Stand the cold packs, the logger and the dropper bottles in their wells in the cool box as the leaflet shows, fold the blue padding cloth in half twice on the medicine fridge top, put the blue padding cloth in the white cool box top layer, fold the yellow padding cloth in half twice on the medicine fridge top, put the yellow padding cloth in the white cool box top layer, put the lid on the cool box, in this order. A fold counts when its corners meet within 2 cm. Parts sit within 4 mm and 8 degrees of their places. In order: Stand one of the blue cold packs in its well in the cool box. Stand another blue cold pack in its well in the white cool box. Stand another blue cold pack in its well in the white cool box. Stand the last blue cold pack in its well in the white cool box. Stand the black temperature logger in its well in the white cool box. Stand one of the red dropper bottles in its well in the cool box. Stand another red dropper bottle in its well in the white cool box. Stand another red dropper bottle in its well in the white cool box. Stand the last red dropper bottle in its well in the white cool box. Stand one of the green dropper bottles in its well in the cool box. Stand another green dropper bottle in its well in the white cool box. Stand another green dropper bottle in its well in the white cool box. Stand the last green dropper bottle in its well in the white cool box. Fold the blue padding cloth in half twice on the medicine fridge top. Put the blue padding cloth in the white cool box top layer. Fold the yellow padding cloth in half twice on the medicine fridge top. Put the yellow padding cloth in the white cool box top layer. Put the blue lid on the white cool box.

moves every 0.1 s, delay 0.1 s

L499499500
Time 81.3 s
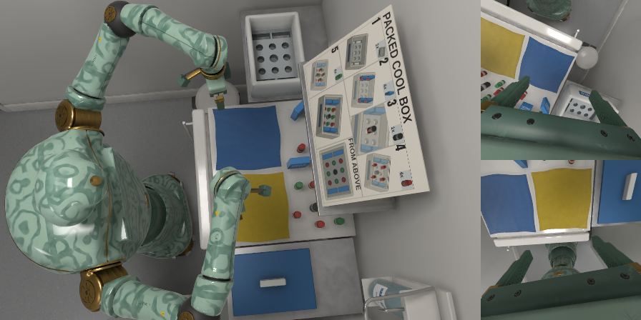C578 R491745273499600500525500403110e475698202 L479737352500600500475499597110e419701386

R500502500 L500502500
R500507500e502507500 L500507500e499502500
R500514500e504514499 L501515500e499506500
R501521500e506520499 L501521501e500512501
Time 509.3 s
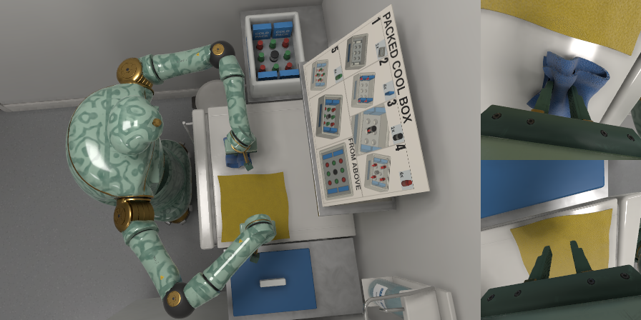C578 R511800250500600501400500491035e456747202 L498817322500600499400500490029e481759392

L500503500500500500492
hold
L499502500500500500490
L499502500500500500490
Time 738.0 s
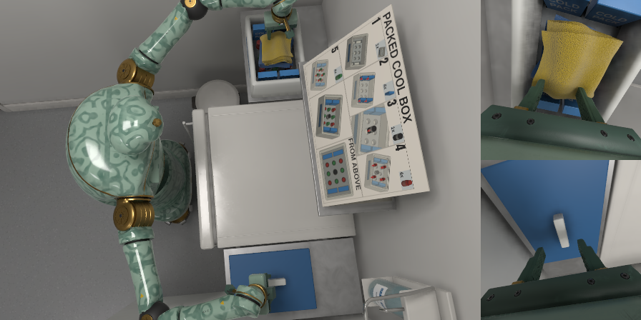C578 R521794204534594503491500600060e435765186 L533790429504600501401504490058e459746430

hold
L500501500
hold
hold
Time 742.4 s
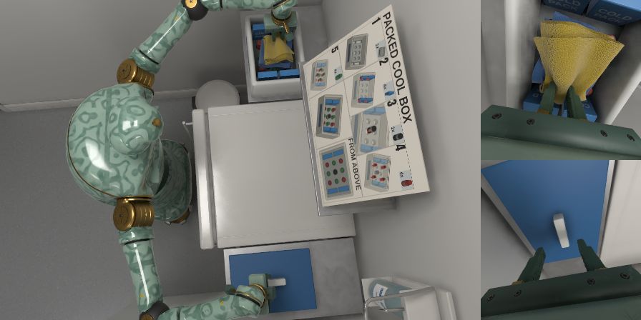C578 R521794204534594503491500600060e435765186 L533793429503600501401503490020e459747430

L499500500500500500492
hold
L500500501
hold
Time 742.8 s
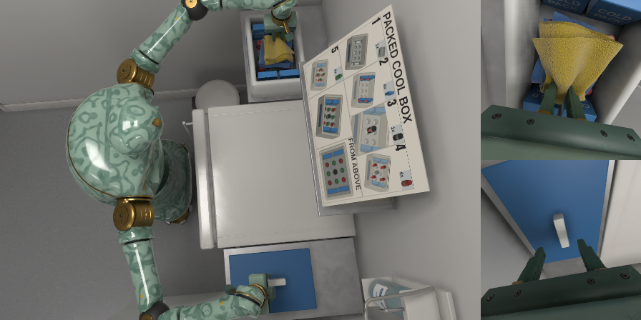C578 R521794204534594503491500600060e435765186 L532793429503600501401503490018e459747430

L500500500500500500492
hold
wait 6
L499498500499500498500
L499494500499500497500
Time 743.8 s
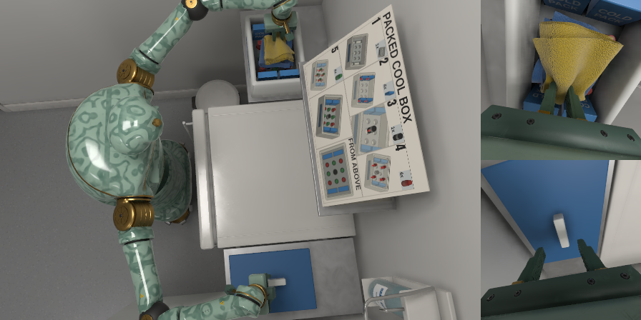C578 R521794204534594503491500600060e435765186 L533793429503600501401503490018e459747430

L499490500499501496500
L498488499498501496500
L498486499498500495500
L498486499498500495500
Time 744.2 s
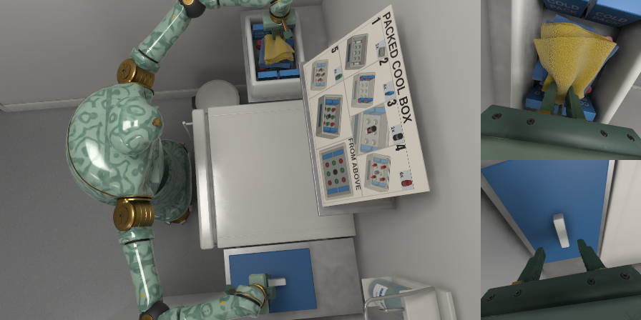C578 R521794204534594503491500600060e435765186 L532790429508600499401508490017e457746433

L498486499498500494500
L498486499497500493500
L497486499497500493500
L497486499497500493500
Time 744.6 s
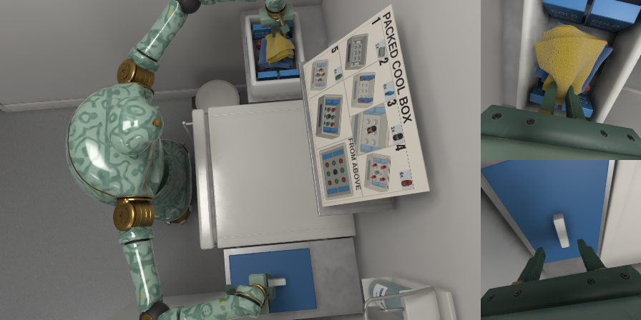C578 R521794204534594503491500600060e435765186 L532784428516599496402516490017e453745436

L498488499498500494500
L498490499498500495500
L498492500499500496500
L499494500499500497500
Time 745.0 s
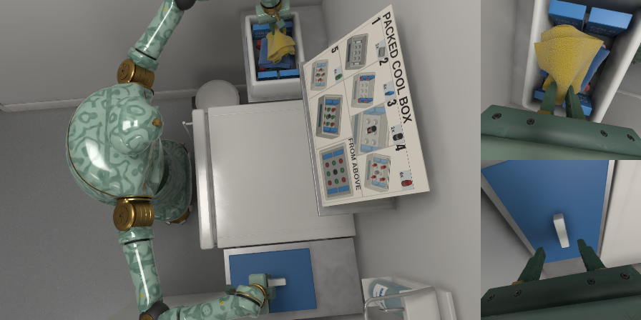C578 R521794204534594503491500600060e435765186 L531779428524597493403524489017e449745439

hold
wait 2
L499499500
hold
R499498504501499499500
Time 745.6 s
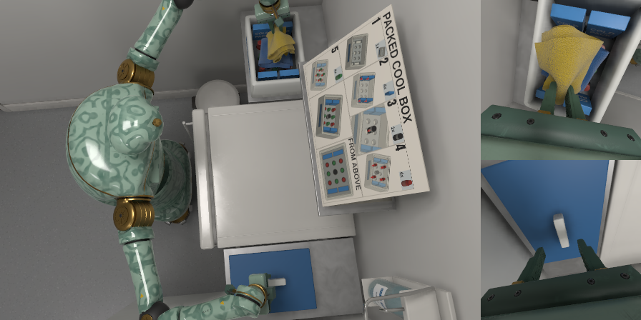C578 R521794204534594503491500600060e435765186 L531778428527596492404526489017e448745440

R500494514502496498500
R500490525503493496500
R500486535505490494500
R500484541506488493500
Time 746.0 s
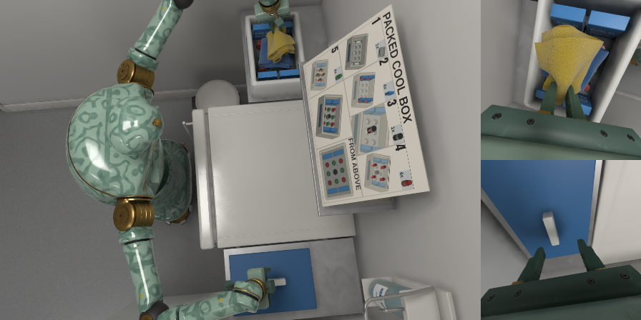C578 R521791211537592509484498599060e435765186 L531778428527596492404526489017e448745440

R500483544507487492500
R500484545507487492500
R501486545507488492500
R501488546507488493500
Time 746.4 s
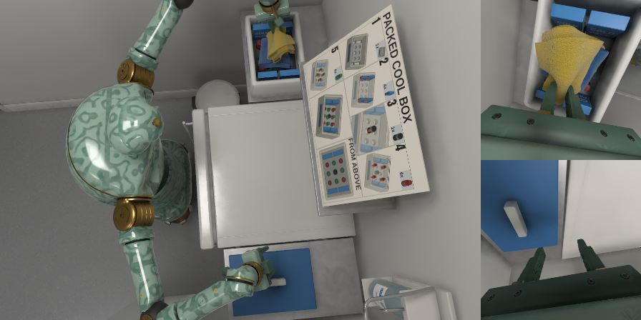C578 R521785229544586524465491593060e436765186 L531778428527596492404526489017e448745440

R501490548507488493500
R502491550506489493500e511495506
R502494552506490494500e514494507
R502496553506490494500e517494508
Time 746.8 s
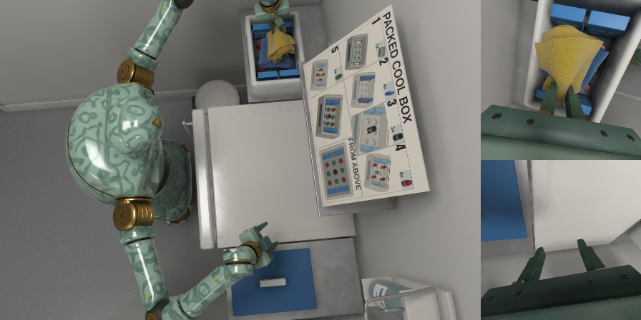C578 R522781247547580537452488587060e440764188 L531778428527596492404526489017e447745440

R503499553506490494500e519496509
R504499553506490494500
R503499553505490494500
R503499553505490493500
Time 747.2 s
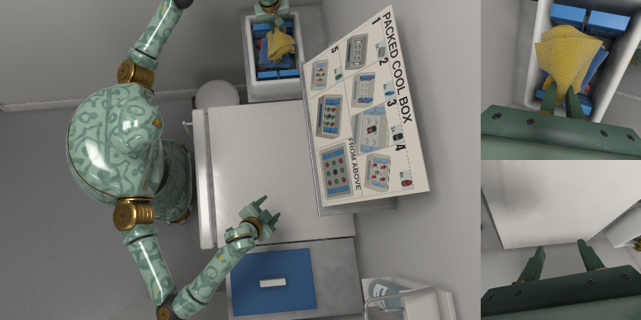C578 R523781272546572551438486577060e448761192 L531778428527596492404526489017e448745440

R502499553506490493500
R502499553506490494500
R503499553506490494500e526498520
R503499552505490494500
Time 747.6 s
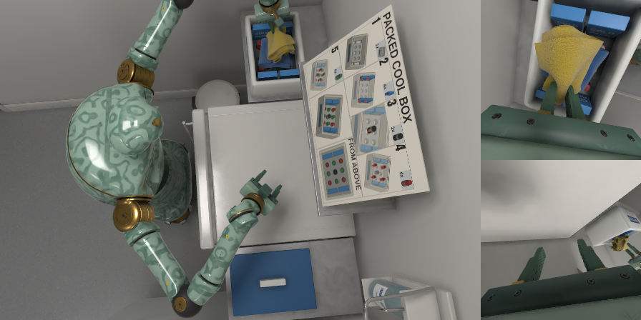C578 R524780294544564563426486566060e459761199 L531778428527596492404526489017e448745440

R502499552505490494500
R502499553506490494500
R503499553506491493500
R503499552505491493500
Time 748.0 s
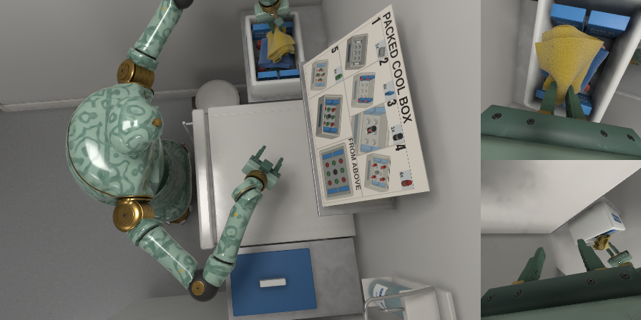C578 R524780316539556573417488554060e470761210 L531778428527596492404526489017e447745440

R502499552505490493500
R502499552506490494500e522507534
R502499552506491494500
R502499552505491494500
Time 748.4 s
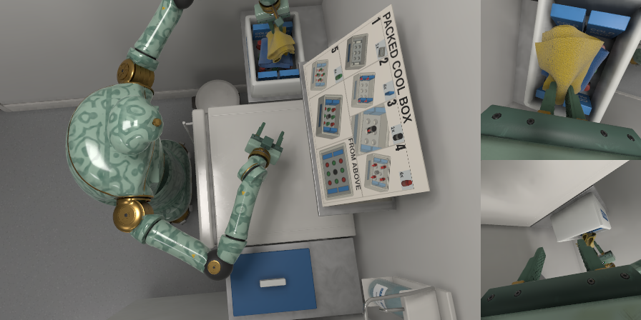C578 R525780338533547582409492541060e480764224 L531778428527596492404526489017e447745440

R502499552505490493500
R502499549505491494500
R502499544505492495500
R502499536504494495500
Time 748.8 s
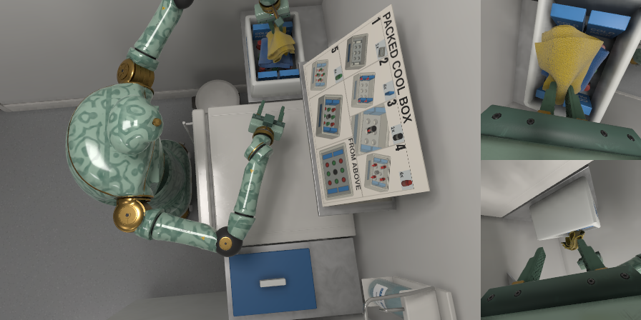C578 R525780359524539589404497528060e487768240 L531778428527596492404526489017e447745440

R501500525503496496500
R501499515502498498500
R501499506501499499500
R500499501
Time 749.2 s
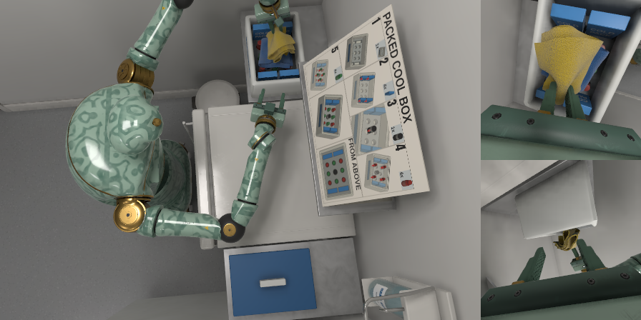C578 R526780369521535592402500522060e490772251 L531778428527596492404526489017e447745440

hold
hold
L499501500
L498504500
L497506500
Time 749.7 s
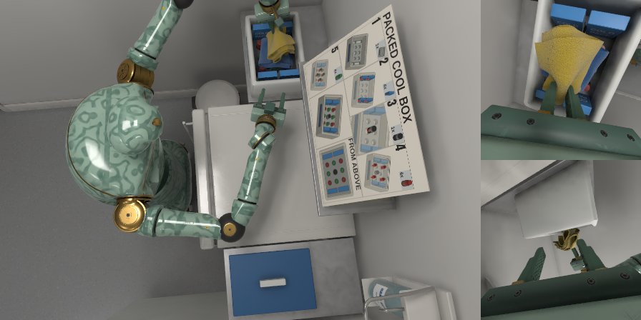C578 R526780369521534592402500522060e490772251 L531778428527596492404526489017e447745440

L497507500500499499500
L500508500
L503508501
L506506501500500499500
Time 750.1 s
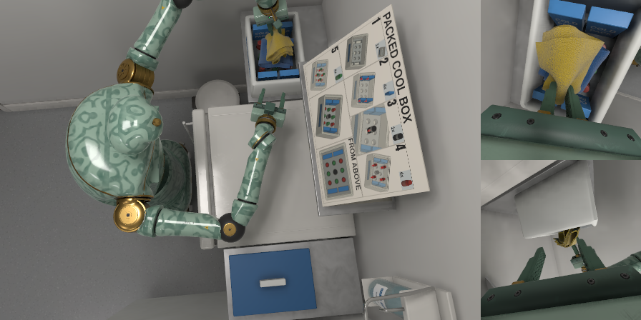C578 R526780369521534592402500522060e490772251 L530781428527596492404526488017e446747442

L507504500500500498500
L508503500
L508503500
L508502500500500499500
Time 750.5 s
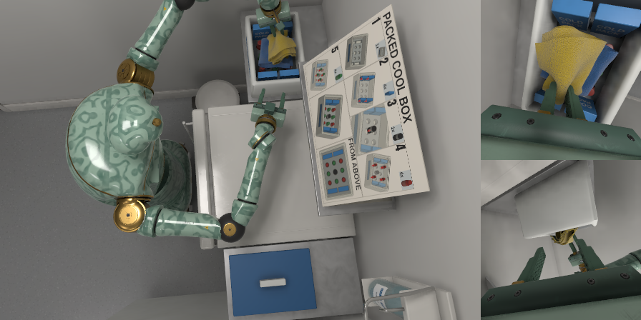C578 R526780369521534592402500522060e490772251 L533784428528596492405527488017e448748441

L507501500
L505500500
L503500501
L501499500
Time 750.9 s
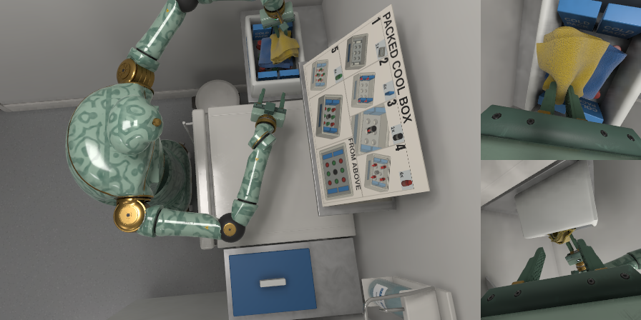C578 R526780369521534592402500522060e490772251 L536785428529596492405528488017e451749439

hold
hold
hold
L500500501502500500500
L500500501504500500500
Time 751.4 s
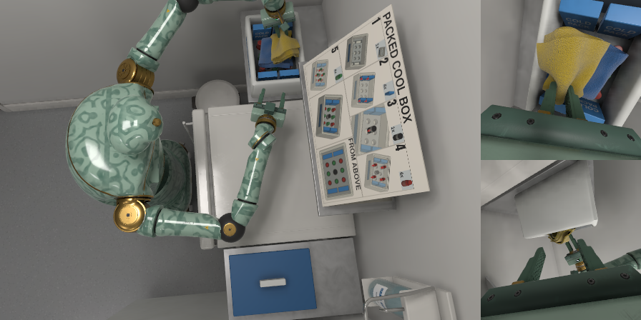C578 R526780369521534592402500522060e490772251 L537785428529595492405528488017e451749439

L499500500506500500500
L497500500506500500500
L495501500505500501500
L495500500504500501500
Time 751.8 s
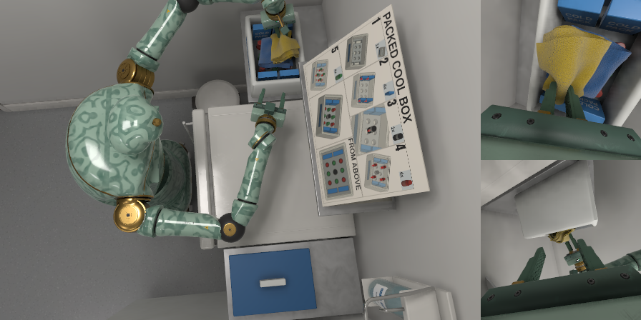C578 R526780369521534592402500522060e490772251 L537785429528596499404528490017e451748438

L494500499503500501500
L493501499
L493502500501500502500
L494502500501500503500
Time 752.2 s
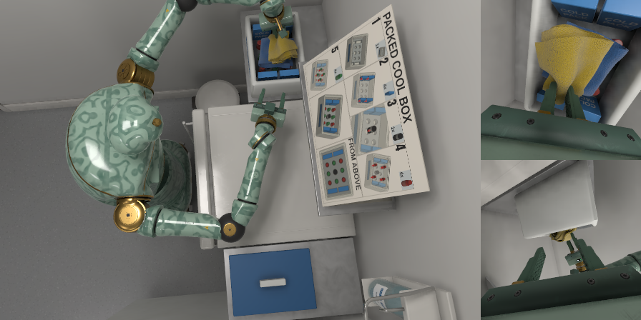C578 R526780369521534592402500522060e490772251 L534786428526596503404527491017e450747439

L494502499501501503500
L493502499500501503500
L494503500500500503500
L495503500500500504500
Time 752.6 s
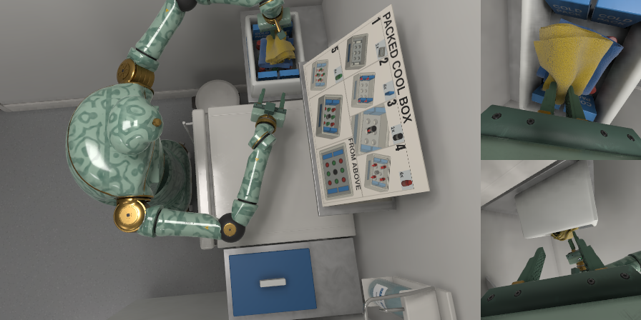C578 R526780369521534592402500522060e490772251 L532787428522597504403522491017e450747439

hold
hold
hold
hold
hold
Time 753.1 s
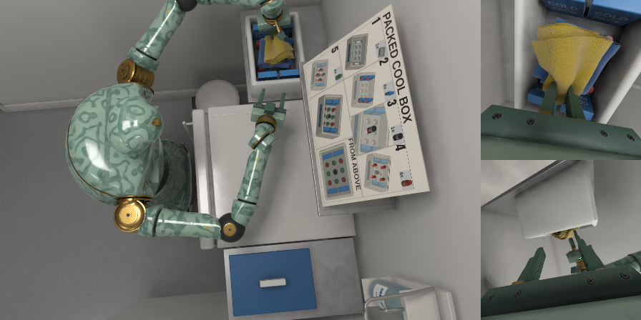C578 R526780369521534592402500522060e490772251 L531788428519598504402519491017e451747438

L497499499499500503500
L495499499499500506500
L494500499499500508500
L494500498500500509500
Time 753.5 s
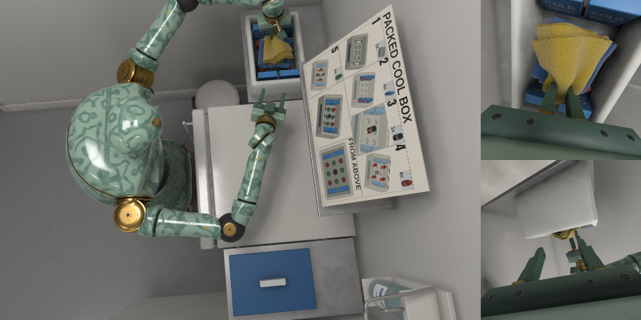C578 R526780369521534592402500522060e490772251 L530788428514599503401514491017e452746437

L494500499500500509500
L494500499500500508500
L495501499499500508500
L496501499499500508500
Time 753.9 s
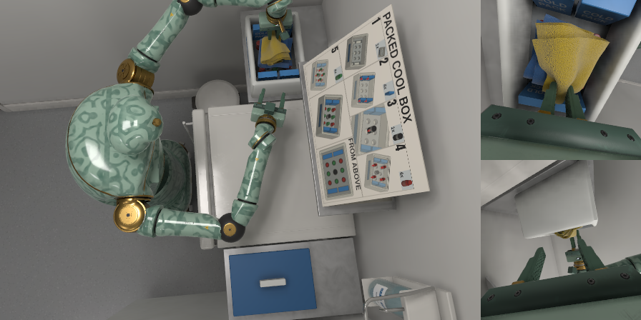C578 R526780369521534592402500522060e490772251 L528789428502600502400502491017e455744433

L497501499500500506500
L497501500500500503490
L497501500
L498500500500500501492
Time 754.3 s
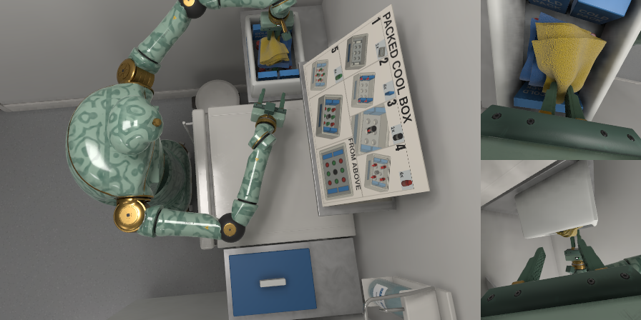C578 R526780369521534592402500522060e490772251 L527789428495600501401495491015e458744430

L499500500500500501492
L499499499500500501492
hold
L499499500
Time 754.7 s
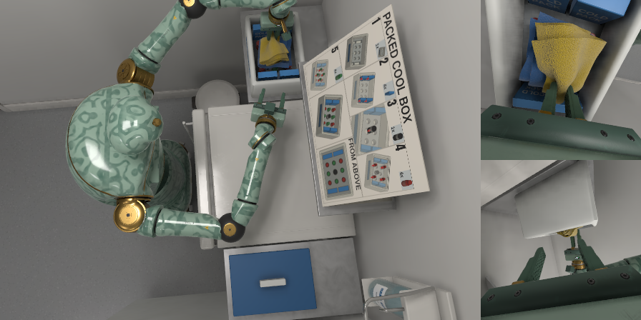C578 R526780369521534592402500522060e490772251 L527789428494600501401494491015e458744430

hold
L499500500
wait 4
L498500500
hold
hold
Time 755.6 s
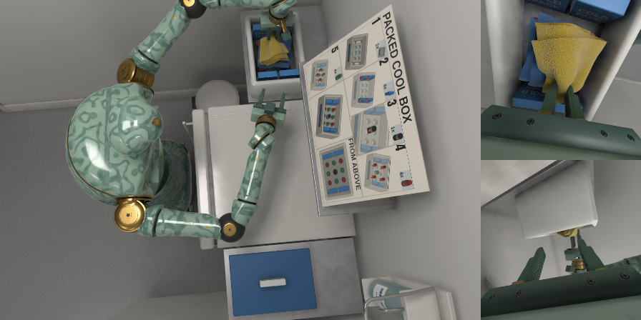C578 R526780369521534592402500522060e490772251 L526789428494600501401494491015e458744430

hold
L500500500
L502501500
L504501500
L505501500500500500500
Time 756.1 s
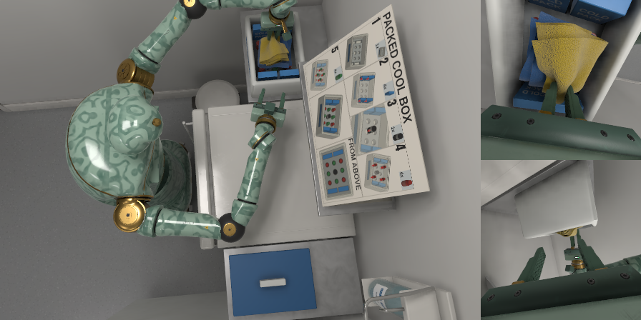C578 R526780369521534592402500522060e490772251 L527790428494600501401494491015e458744429

L505500500
L505500500500500499500
L505500500
L505500500500500499500
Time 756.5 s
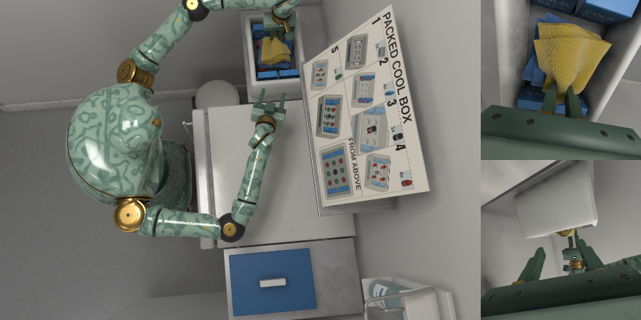C578 R526780369521534592402500522060e490772251 L529790428495600501401495491015e460745428

L505500500500500499500
L504500500500500498500
L502500500
hold
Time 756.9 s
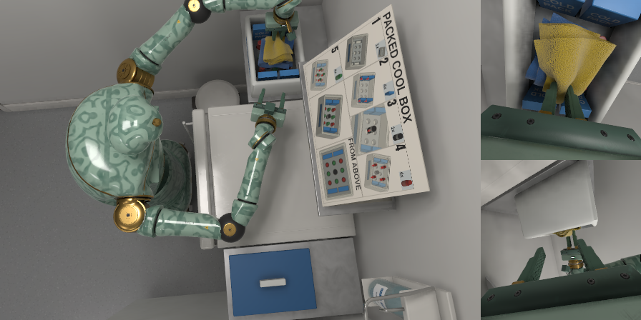C578 R526780369521534592402500522060e490772251 L532790428497600501400497491015e462745426

L500500500
hold
R499500498 L499499500
R500499489499502501500 L498496500500500498500
R500499477498505503500 L498492500500500496500
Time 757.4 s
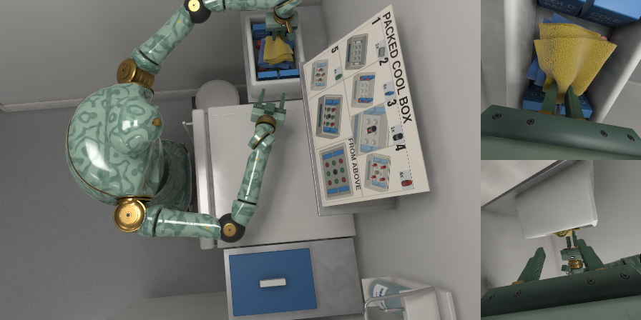C578 R526780368521534592402500522060e490772251 L532790428497600501400497491015e462745426

R500498464496509505500 L497486499499500493500
R500498454494511507500e489480463 L496483499498500492500
R501498450494511507500e486480461 L495482499498500491500
R501498450494511507500 L494482498499500492500
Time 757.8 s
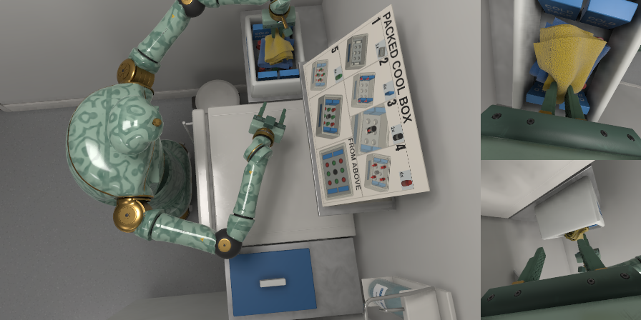C578 R527779352530542586407495535060e487767239 L531785428507600500401507490015e457744431

R501499450494511508500 L493481497499500493500
R500498450493512507500 L492481496498500494500
R500499450493512507500 L492481496498500494500
R500499450494511507500 L492481496498500494500
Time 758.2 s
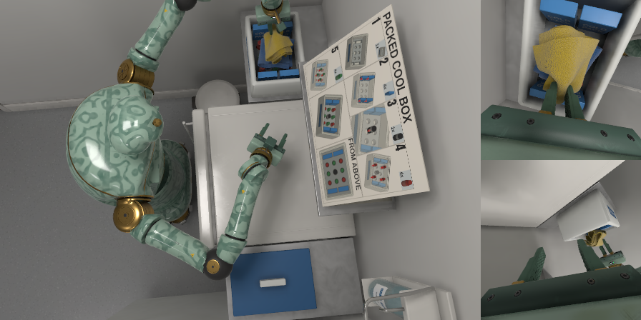C578 R528779331539552576415490551060e480761224 L528777426517599498402516490015e450742436

R500499449494511508500 L493483496498499495500
R500498449493512508500 L494485496499499496500
R500498449493512507500 L495489498499500497500
R500499450494511507500e477490478 L496493499499500497500
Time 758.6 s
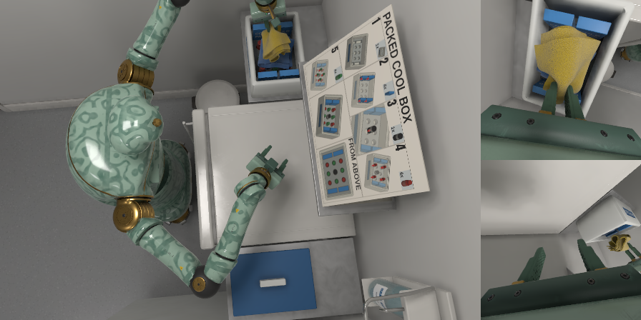C578 R529779310545563564426486566060e472758213 L525770425523597496403523489015e446741438

R500499454494510507500e480490483 L498496499
R500498460495509506500
R499499470496507505500
R499499480497505503500
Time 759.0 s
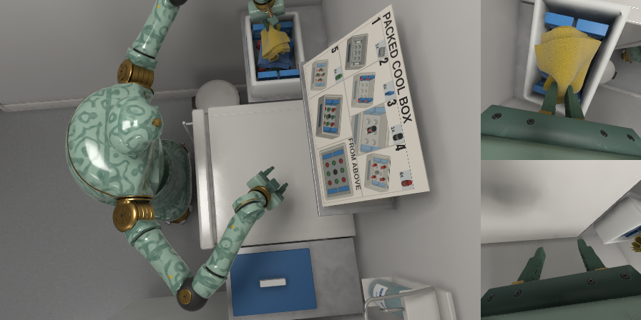C578 R529778292547571553437485576060e464755205 L525769425525597495404524489015e445740439

R499499491
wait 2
R500499500
hold
B497498500
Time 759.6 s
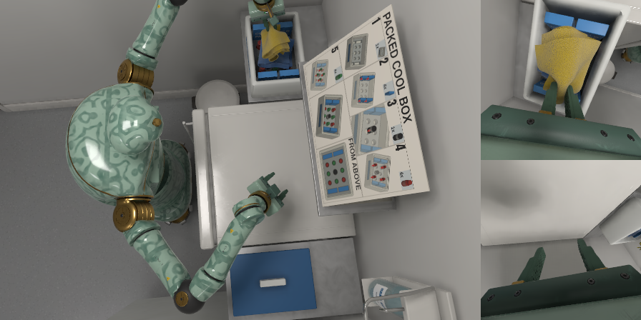C578 R529778288547573550440486578060e462754203 L525769425525597495404524489015e445740439

B487492500
B473485500
B462478501
B455472503
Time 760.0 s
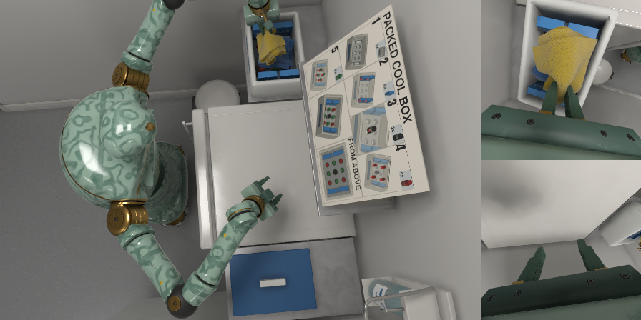C578 R522779283547573549440486579060e456754200 L519770420524597495403524489015e440740436

B454471502
B457475500
B466482499
B478489499
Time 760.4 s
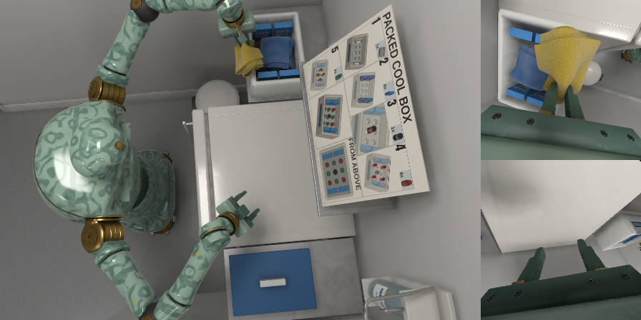C578 R504778272547573550439486578060e439754188 L499769408525597496404524489015e421740424

hold
hold
hold
hold
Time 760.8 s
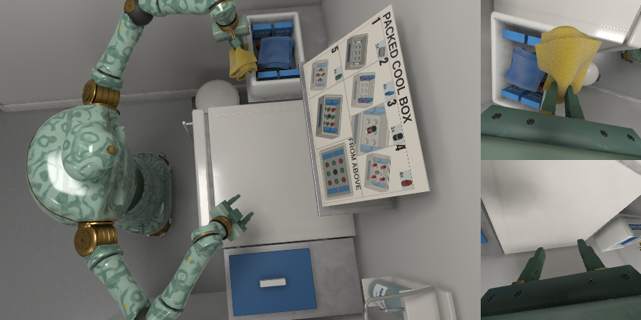C578 R501779270547573550439486578060e433754185 L497770406525597496404524489015e416740421

R498498499500500500500
hold
hold
hold
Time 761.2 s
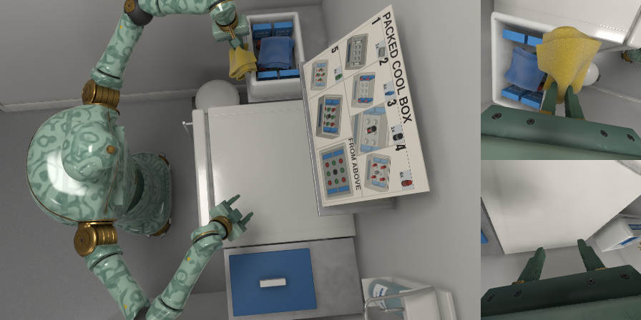C578 R500778270547573550439486578060e433754185 L496769406525597496404524489015e416740421

hold
hold
L496502494500499499500
L492504487500498500500
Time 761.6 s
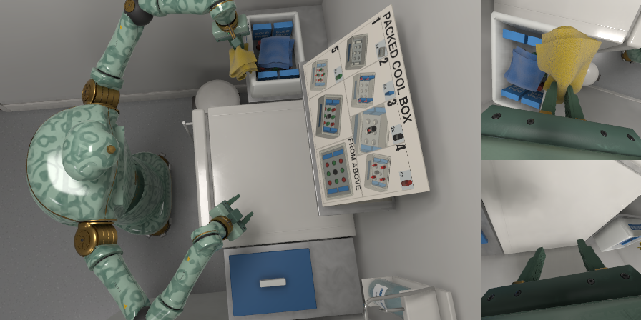C578 R500778270547573550439486578060e433754185 L496769406525597496404524489015e416740421

L488506481500497500500
L485508476500496500500
L484510474500496499500
L484510474500496500500
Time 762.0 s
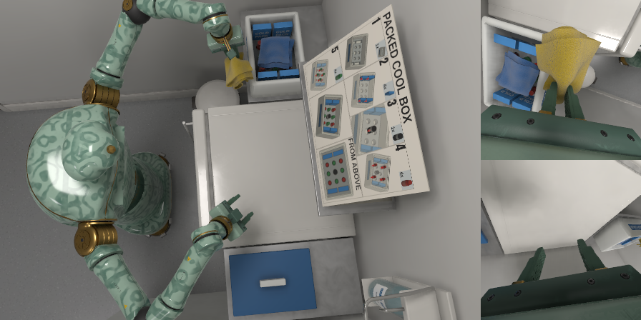C578 R500778270547573550439486578060e433754185 L492772399525597497404524485015e414742423

L484512474499496500500
L485515475499496500500
L487519478500496500500
L489521480500496500500
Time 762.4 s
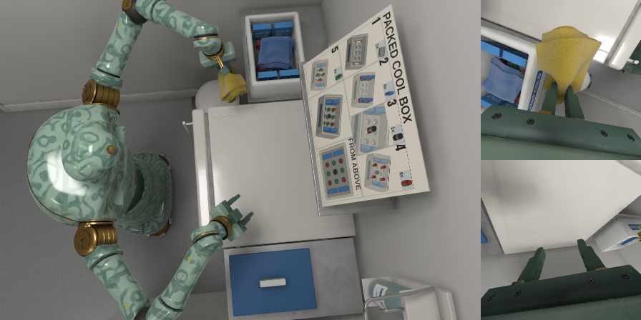C578 R500778270547573550439486578060e433754185 L486778387526597498405525480015e413744425

L490524483
L492527486499498500500
L494529488499498500500
L495529490500497500500
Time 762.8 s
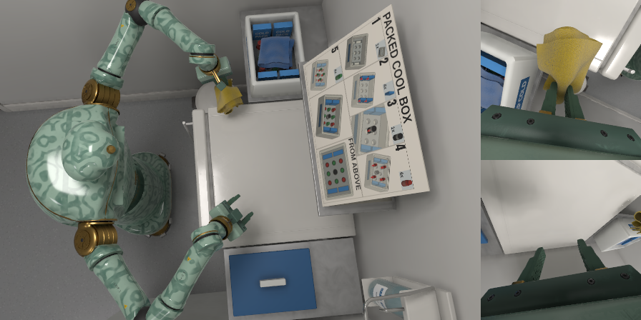C578 R500778270547573550439486578060e433754185 L482789379526597499406525476015e414748426

L495527491
L495523492500498500500
L497516495
L498510497
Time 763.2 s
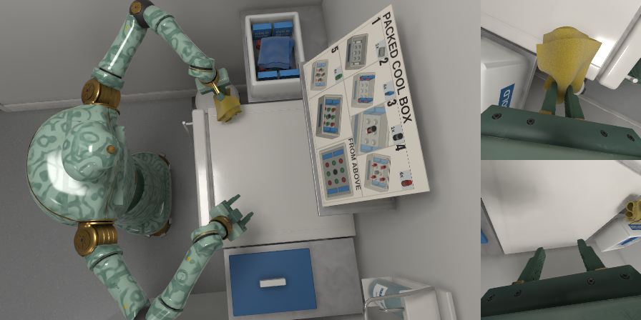C578 R500778270547573550439486578060e433754185 L480800376525597500407524473015e416752426

L498505498
L498501499499499500500
L499499500
hold
